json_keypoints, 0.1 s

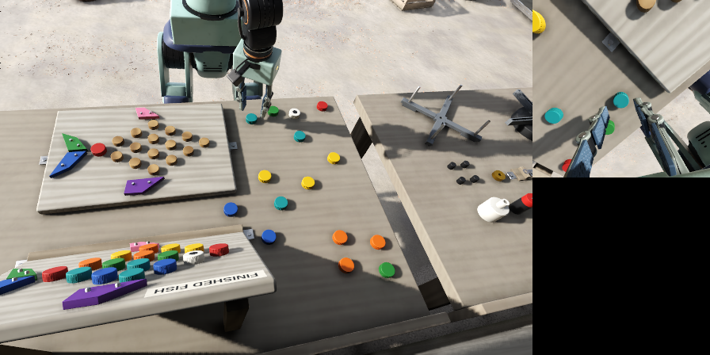R 267 100 58, -11 5 -99, -45 -89 0, 48. Base. Camera 868 -23 639, -53 18 -83, 14 98 13
{"arm": {"points": [280.7, 93.5, 177.0, 282.6, 130.3, 57.7, 251.8, 69.3, 58.0]}, "base": [0.0, 0.0, 0.000]}

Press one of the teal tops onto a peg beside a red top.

{"arm": {"points": [280.7, 93.2, 176.5, 282.4, 130.5, 57.5, 251.9, 69.4, 57.4]}, "base": [-0.1, 0.1, 0.000]}
